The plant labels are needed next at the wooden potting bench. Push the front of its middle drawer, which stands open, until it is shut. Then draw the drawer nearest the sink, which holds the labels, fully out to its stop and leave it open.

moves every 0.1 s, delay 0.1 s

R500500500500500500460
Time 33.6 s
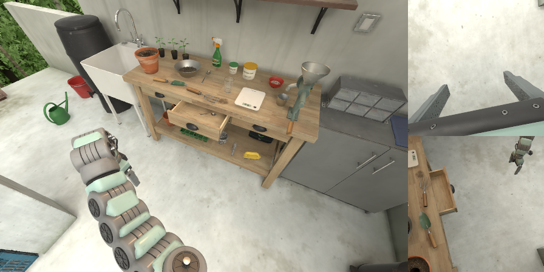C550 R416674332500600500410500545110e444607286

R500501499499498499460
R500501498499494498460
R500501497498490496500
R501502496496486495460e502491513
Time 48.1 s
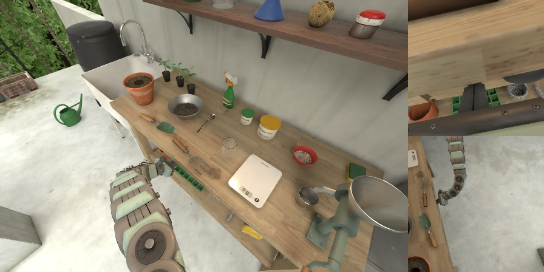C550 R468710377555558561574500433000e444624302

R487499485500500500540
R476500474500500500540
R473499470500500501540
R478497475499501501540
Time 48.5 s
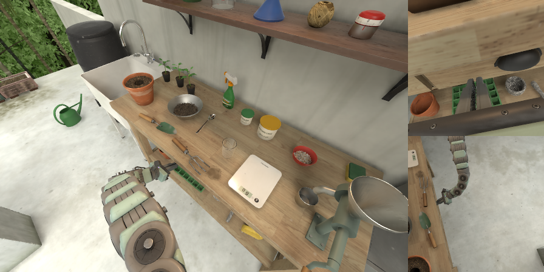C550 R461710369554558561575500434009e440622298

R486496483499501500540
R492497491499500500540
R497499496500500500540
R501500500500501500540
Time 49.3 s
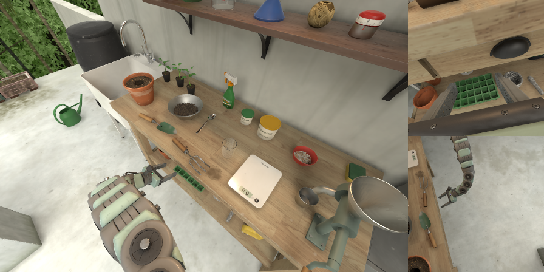C550 R456708363554559560574500433081e435619294

R498499502500500500500 B507527500
R499499502 B510537500
B513546500
B515553500
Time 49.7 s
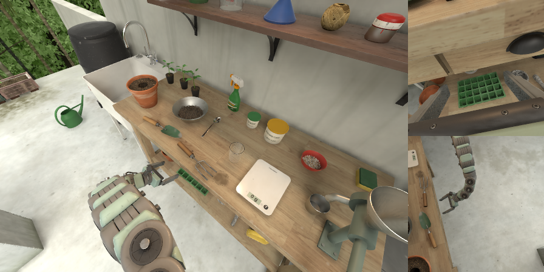C550 R456708363554559560574500433110e437619292

B516558500
B517561500
B517562500
B517562500
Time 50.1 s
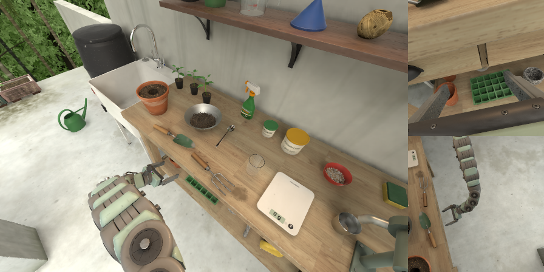C550 R456708363554559560574500433110e437619292

B516560500
B515555500
B513549500
B511541500
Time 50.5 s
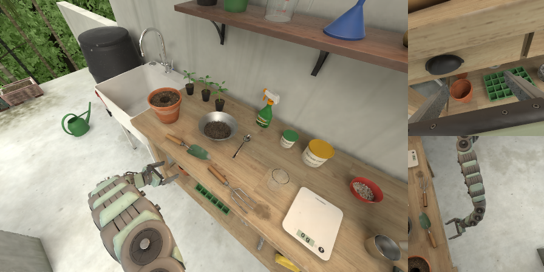C550 R456708363554559560574500433110e437619292

B509532500
B506521500
B503511500
hold
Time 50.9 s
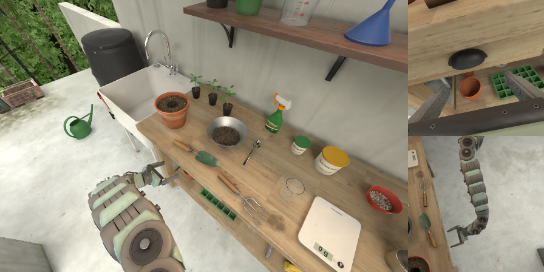C550 R456708363554559560574500433110e435619294

hold
hold
hold
hold
hold
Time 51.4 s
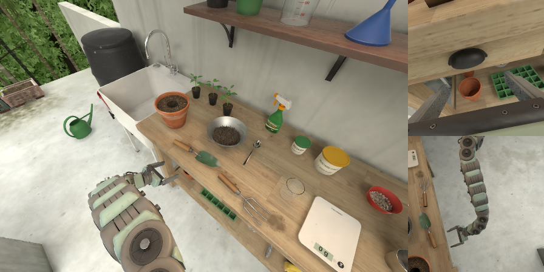C550 R456708363554559560574500433110e435619294

R502502507
R506504515
R512506522
R515507525
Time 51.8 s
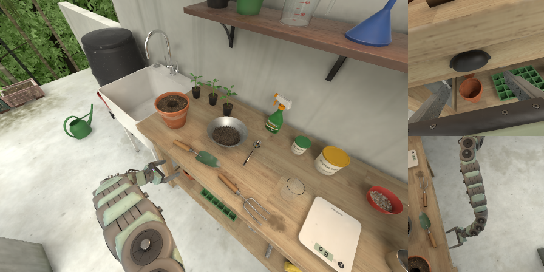C550 R458709367555559560574500433110e436621296

R515504524500499501500
R514502519500499501467
R511500513
R507501508
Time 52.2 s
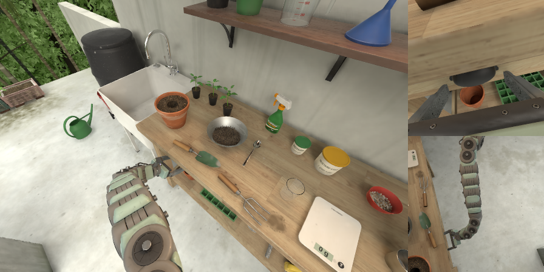C550 R464711376554559560574500433110e442625300

hold
hold
hold
hold
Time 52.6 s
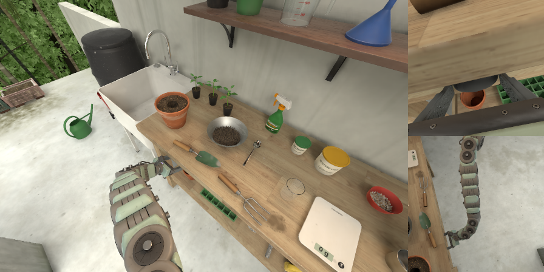C550 R466711378554559560575500433092e443626301

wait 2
R498501497
R495501494
R488501486
R480501476500500500500
R470501465
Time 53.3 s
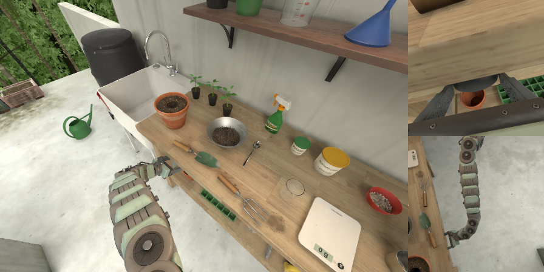C550 R465711377554559560575500434092e442626300

R464501459
R463502457
R463502457
R462502457
